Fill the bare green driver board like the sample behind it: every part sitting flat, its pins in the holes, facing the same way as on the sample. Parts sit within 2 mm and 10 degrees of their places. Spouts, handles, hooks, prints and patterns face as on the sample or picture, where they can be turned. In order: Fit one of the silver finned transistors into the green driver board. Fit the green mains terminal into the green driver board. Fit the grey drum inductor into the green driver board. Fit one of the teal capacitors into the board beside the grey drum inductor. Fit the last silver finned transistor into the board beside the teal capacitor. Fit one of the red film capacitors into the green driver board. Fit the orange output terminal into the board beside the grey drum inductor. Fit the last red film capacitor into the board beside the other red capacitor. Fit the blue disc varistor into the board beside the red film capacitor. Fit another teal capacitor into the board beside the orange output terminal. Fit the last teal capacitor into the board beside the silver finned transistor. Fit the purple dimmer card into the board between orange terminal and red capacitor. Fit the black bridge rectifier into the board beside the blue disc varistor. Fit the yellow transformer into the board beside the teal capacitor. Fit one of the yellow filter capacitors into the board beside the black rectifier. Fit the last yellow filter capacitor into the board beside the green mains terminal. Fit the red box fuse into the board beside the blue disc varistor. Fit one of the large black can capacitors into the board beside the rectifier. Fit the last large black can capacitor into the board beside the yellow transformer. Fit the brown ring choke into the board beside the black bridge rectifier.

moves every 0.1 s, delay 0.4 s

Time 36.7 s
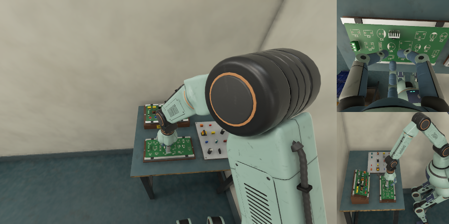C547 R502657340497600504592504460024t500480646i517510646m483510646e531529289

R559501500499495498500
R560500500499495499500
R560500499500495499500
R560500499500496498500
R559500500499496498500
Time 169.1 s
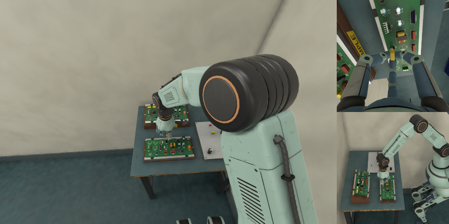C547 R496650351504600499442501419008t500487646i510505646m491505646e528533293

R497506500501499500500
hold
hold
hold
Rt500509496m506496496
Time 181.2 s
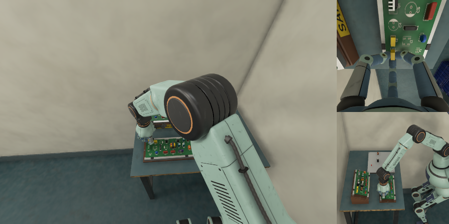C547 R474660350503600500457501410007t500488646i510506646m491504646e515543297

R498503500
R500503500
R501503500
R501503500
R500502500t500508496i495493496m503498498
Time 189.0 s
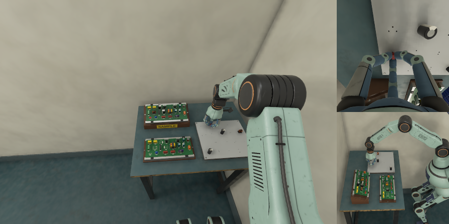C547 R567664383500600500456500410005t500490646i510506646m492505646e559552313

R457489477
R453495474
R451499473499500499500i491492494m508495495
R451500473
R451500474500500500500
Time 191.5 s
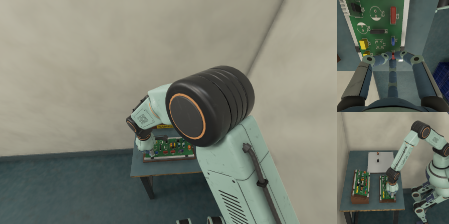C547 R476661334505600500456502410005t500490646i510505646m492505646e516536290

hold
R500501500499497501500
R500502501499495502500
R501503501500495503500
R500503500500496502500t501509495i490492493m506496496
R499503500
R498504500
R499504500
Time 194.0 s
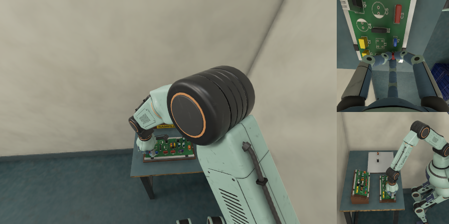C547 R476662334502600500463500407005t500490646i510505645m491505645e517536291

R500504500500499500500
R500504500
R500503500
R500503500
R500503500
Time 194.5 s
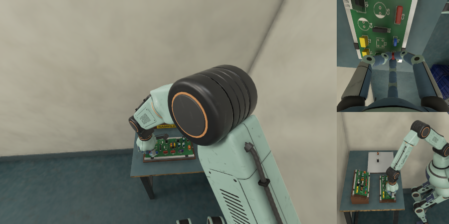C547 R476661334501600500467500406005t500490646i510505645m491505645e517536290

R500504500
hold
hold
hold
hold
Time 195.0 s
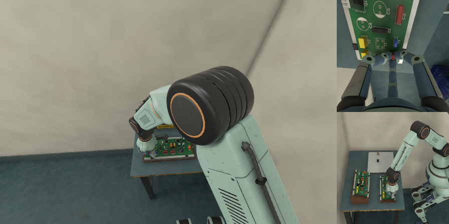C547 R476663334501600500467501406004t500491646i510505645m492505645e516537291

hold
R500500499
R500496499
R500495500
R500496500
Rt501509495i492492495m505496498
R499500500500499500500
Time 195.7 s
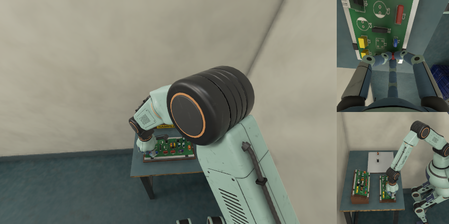C547 R476662334502600500467500406005t500490646i510505645m492505645e517536291

R499501500
R500503500
R500504500
R500504500
R500504500
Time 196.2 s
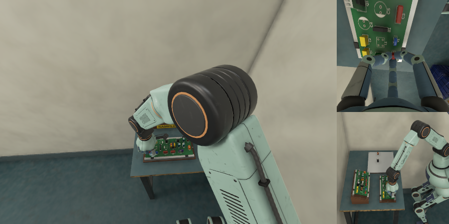C547 R476661334501600500467500405005t500490646i510505645m492505646e517536290

R500503500
R500502499
R500502499
hold
hold
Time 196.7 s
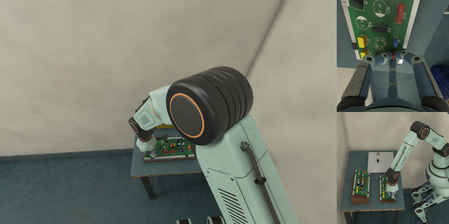C547 R476663334502600500468500405005t500490646i510505645m492505646e516537291

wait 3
Rt501505498i495496498m502498499
Rt500501500i499500500m501500500
Rt500498500i502501500m498501500
Rt500496500i504502500m496502500
Rt500490500i508504500m491505500
Rt500488500i509505500m489507500
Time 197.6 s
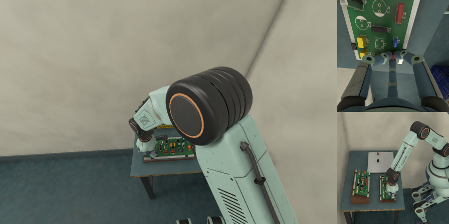C547 R476663334501600500468501405005t500490646i510505646m492504646e516537291

Rt500488501i509505501m489507501
Rt500491501i508505501m492506501
R500500500i505504501
R500498500t500503500i498500500m503498500
R501493500t500509498i492496498m509494497
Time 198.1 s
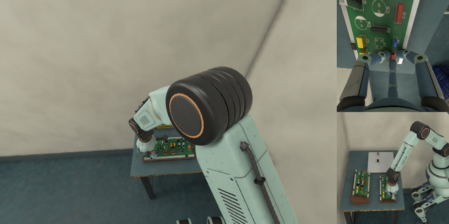C547 R476663333501600500468501405019t500482645i516509645m485508645e516537291

R503485500t500511496i489494496m512492495
R510482500t500507497m509495496
R519484501500501500500t500496502i505503503m495503503
R530489502
R541495502499502500500t500495503i507504504m493504504
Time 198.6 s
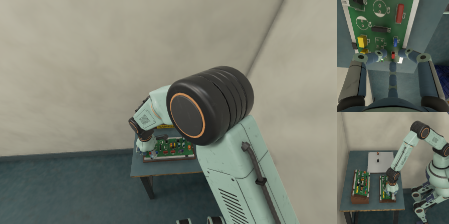C547 R476663333502600500468500405030t500477646i519511645m480512646e517536290

R550499502
R555500503500502500500
R557500503501503500500
R557500503500503500500
R557500502500502500500
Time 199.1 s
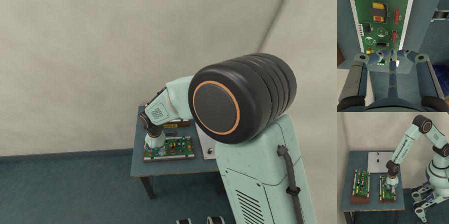C547 R489655334501600500466500406025t500479646i517510646m483510646e526529287

R557500502500502500500
R557500502500503499500
R556500503500503499500
R552501503500502499500
R545502502500502499500
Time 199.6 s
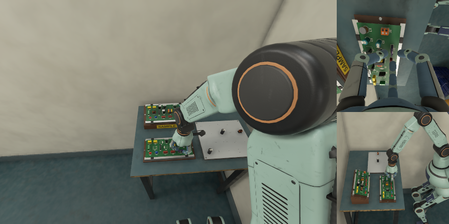C547 R520655336500600500462500408026t500479647i518510647m482510647e540524285

R535504502
R524507501500501499500
R513507501
R505505501
R500503500500500500500
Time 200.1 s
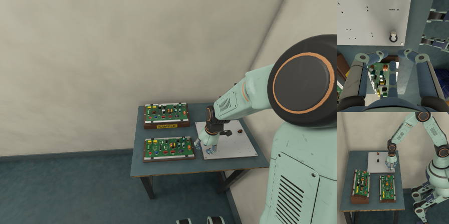C547 R549656337499600500457500410026t500479647i518510647m482510647e551523285

hold
R500500500
hold
hold
hold
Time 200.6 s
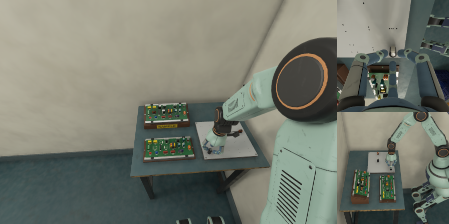C547 R556658337500600500457500410026t500479647i518510647m482510647e554524288

R500502500500499500500
R500505500
R500507500500499500500
R500509500500499500500
R500508500
R500506500
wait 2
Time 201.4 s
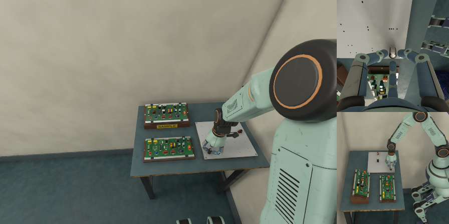C547 R556660337500600500458500409026t500479647i518510647m482510647e554525289

hold
Rt500505500i496498500m504498500
hold
Rt500505500i496497500m504498500
Rt500505500i495497500m505497500
Rt500501499i499499499m501499499
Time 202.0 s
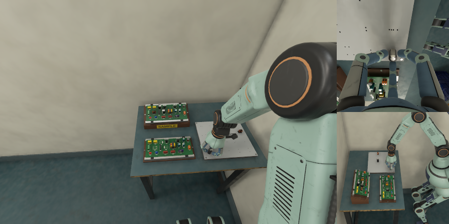C547 R556663337500600500458500409026t500479647i518510647m482510647e554527291

Rt500504498i495497497m505497497
Rt500507496i491495494m509495494
Rt500509496i489494494m511494494
hold
hold
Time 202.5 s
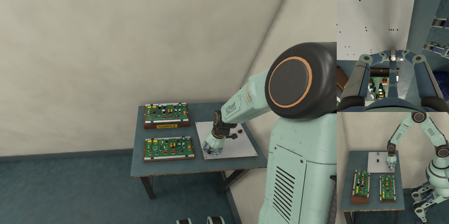C547 R556663337500600500458500409017t500484647i514508647m485508647e554527291

R500499500
R500497500
R499491500
R497483501
R491477502
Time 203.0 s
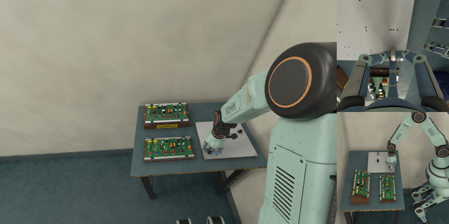C547 R556663337500600500458500409015t500485646i514508646m486508646e554527291

R482473504
R471474506
R459479508
R451487510
R446494512500501500500
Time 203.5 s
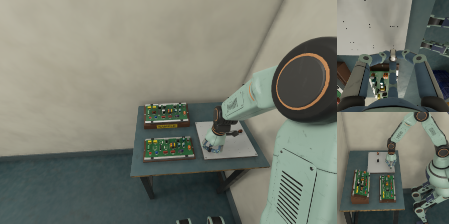C547 R554656338500600500458500409015t500485646i514508646m486508646e553523286

R445499512
R444500512
R445500511
R446500511500501501500
R450501510
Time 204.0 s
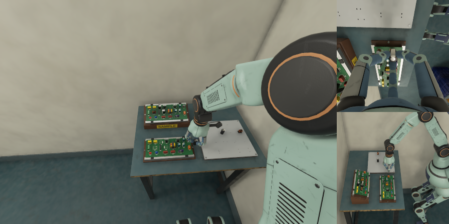C547 R535647342500600500458500409015t500485646i514508646m486508646e545522283

R456502509
R467506507
R479513505
R489518502
R496520501
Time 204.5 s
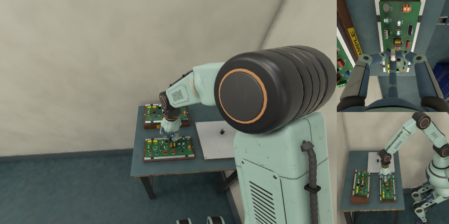C547 R502646349501600500457500410015t500485646i514508646m486508646e532529289

R499516500
R500509500
hold
R500501500
hold
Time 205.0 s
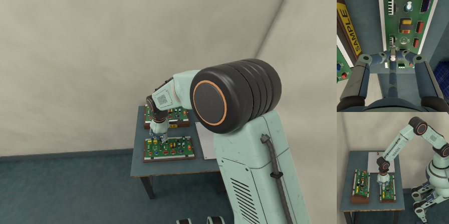C547 R491654351500600499457500410015t500485646i514508646m486508646e526535294

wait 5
R501501500
R501502500501500500500
R500503500t500508496i489496495m509493495
R499503500501500499500
R499504500
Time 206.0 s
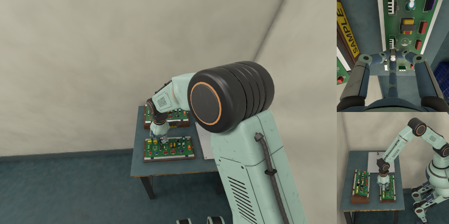C547 R491656351500600500457500410015t500485646i514508646m486508646e525536295

R498504500
R499503500
R500502500
R501502500i491494495m511494495
hold
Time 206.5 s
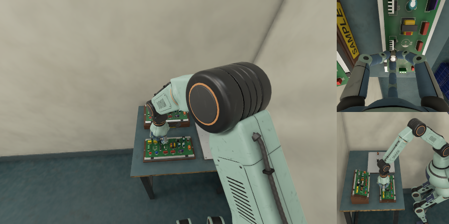C547 R491658351501600501457501410015t500485646i513508646m486507646e525537296

R500501500
hold
hold
Rt500506497i493496496m508496496
Rt500502499i497499499m503499499
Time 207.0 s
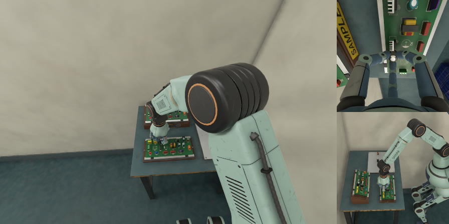C547 R490659351501600501457501410015t500485646i513508646m486508646e524538296

Rt500499500i501501500m499500500
Rt500497500i503502500m497501500
Rt500496500i503502500m496502500
hold
Rt500497500i502501500
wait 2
R500498500
R500495500
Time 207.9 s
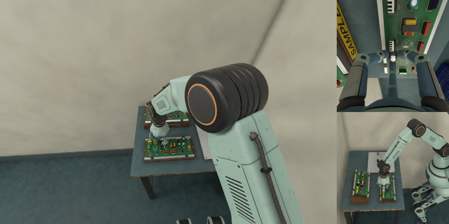C547 R490659351501600501457501410025t500480646i517510646m482510646e524538296

R501490500
R503486500500502500500m500501500
R510488502500505500500i501500500
R520492504500508500500
R533496507500513500500
R543499509500518500500
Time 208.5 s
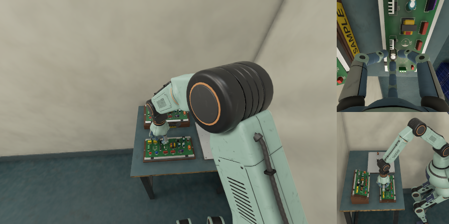C547 R491656351501600501456501410026t500479646i518511646m482510646e525536295

R551500510500521500500
R556500511500522500500
R557501511500523500500
R557500512500524500500
R557500512499524500500
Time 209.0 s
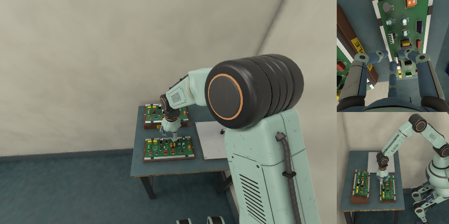C547 R507653354501600501436501423027t500479646i518511646m482511646e532533294

R558500511500523500500
R558500511500523500500
R557500511500523499500
R557500512500523499500
R555500512500523500500
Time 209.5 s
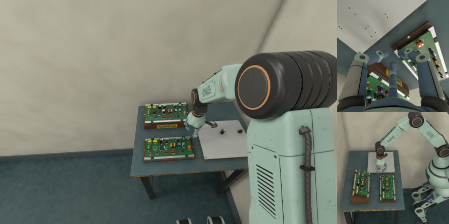C547 R539653361500600500409500459027t500479646i519511646m482511646e545532296

R550502510500521500500
R543506508500518500500
R531509506500513499500
R519511504500508499500
R509509502
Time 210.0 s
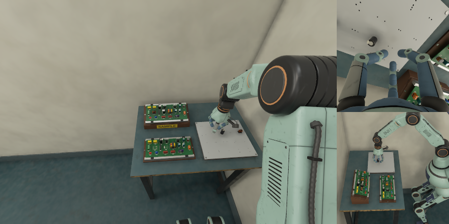C547 R570653367499600500400499501027t500479646i519511646m482511646e559535300

R503506500
R500502500
R499501500500500500500
hold
R500500500
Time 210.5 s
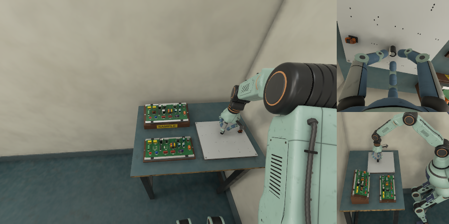C547 R582658369499600500402499518027t500479646i519511646m482511646e566540304

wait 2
R500502500
R500505500500499500500
R500508500
R500509500500499500500
R500508500
R500505500
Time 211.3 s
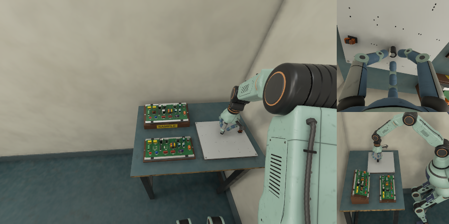C547 R582659369499600500402499518027t500479646i519511646m482511646e566541304

R500503500
hold
hold
hold
Rt500504500i497498500m504498500
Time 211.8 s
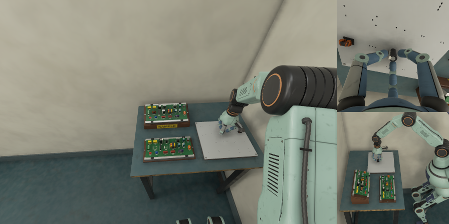C547 R582663369499600500401499517027t500479646i519511646m482511646e566543306

hold
Rt500504500m504498500
Rt500504500i497498500m504497500
Rt500504500i497498500m504497500
Rt500499500i499500500m500499500
Rt500502498i496498498m504498497
Rt500506497i492496496m508495495
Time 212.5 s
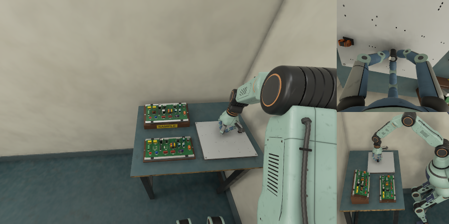C547 R582663369499600500401499517020t500483646i516509646m485509646e566543306

Rt500509496i490494495m511494494
hold
hold
hold
R500498500
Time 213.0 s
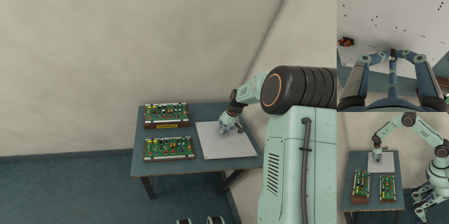C547 R582663369499600500401499517016t500484646i515508646m487508646e566543306

R500496500
R499490500500501500500
R497482499500503500500
R491476497500509500500
R483472495500518500500
R474475492500528500500
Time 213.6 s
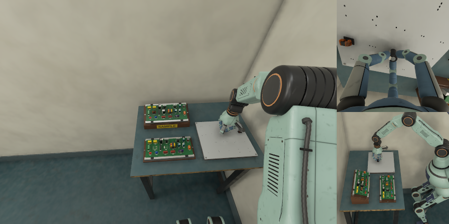C547 R582662369499600500401499517015t500485646i514508646m487508646e566543306

R464482490500538500500
R457490488499545500500
R454496486499549500500
R454500486500550500500
R454501486500550501500
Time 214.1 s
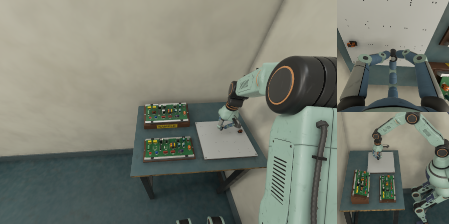C547 R575650367499600500410499543015t500485646i514508646m487508646e562534299

R454500486500550501500
R454500486500550500500
R453499486500551500500
R454500486500550501500
R454500487500550501500
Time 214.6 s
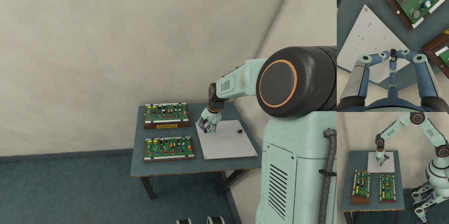C547 R550647360500600500478500597015t500485646i514508646m487508646e552529293

R454500486500551501500
R455500486500550501500
R455501486500550500500
R459505488500545500500
R465510490500538501500
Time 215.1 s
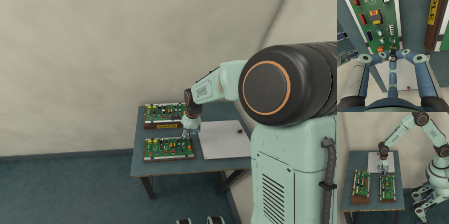C547 R524647352500600500566500575015t500485646i514508646m487508646e542527289

R474515492500528501500
R484519495500517501500
R493517498500509500500
R498510499500504500500
R499504500
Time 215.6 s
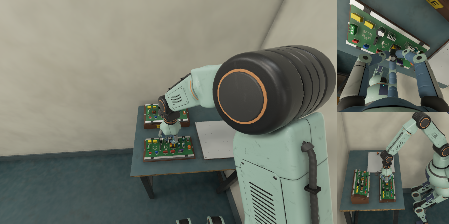C547 R502649345500600500600500499015t500485646i514508646m487508646e532528289

hold
hold
hold
Rt500507497i490494494
hold
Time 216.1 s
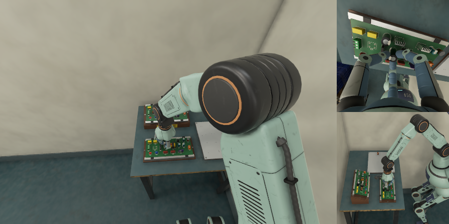C547 R497656343500600500598500481015t500485646i514508646m487508646e529532291

hold
Rt500506498i492496496m508496497
Rt500504498i494497497m506497497
hold
Rt500505498
Rm506497497
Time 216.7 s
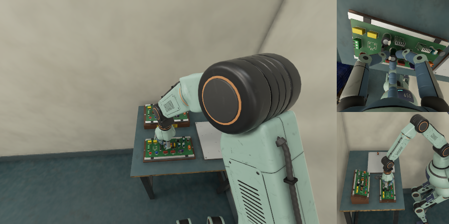C547 R497656343500600500598500481015t500485646i514508645m487508646e529532291

R501501500500499500500
R501503500
R500504500501499501500
R500503499
R501503498500500500500
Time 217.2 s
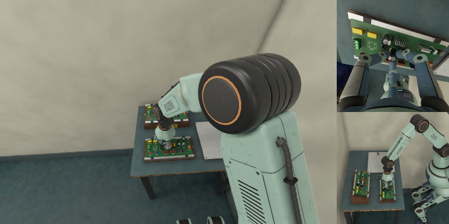C547 R497656343500600500598500481016t500485646i514508646m487508646e529532292

R500503499
R500503500
R500503500
R500502500
R500501500
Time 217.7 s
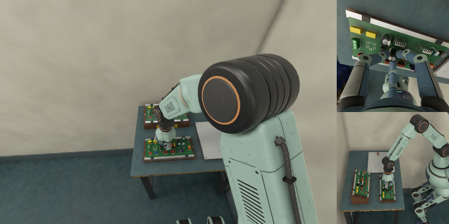C547 R497658343499600501598501482016t500485646i514508646m487508646e529532292

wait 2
Rt500502499i497498499m503498499
Rt500501500i499500500m501500500
Rt500498500i502501500m498501500
Rt500496500i503502500m497502500
hold
Rm498501500
Rt500498500m498501500
Rm498501500
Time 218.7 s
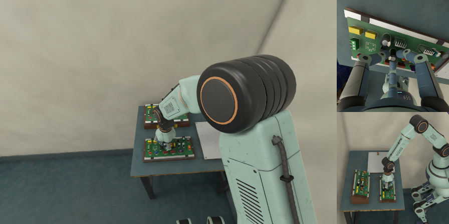C547 R497659343499600501598501482019t500483646i516509646m486509646e528532292

R500499500
R500497500
R500493500
R501488501
R506487502
R513490503500499500500
R524494506500498500500
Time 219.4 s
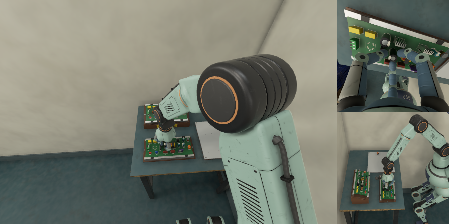C547 R497659343499600501598501482026t500479646i518510646m482511646e529532292

R535498509500498500500
R545500511500497500500
R552500513500496499500
R554500514500497499500
R555500513500497500500
